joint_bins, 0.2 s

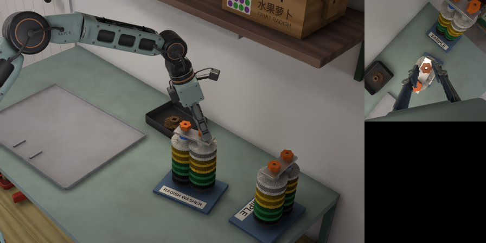R joints -8 46 -31 72 19 50 8, 692 -162 240, 25 -19 -95, -51 -86 4, 41. Torso joints 423. Base. Camera -165 -939 1116, 57 57 -59, 71 -70 0

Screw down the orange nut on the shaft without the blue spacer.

149 119 155 135 125 120 56 77 128 128 128 128
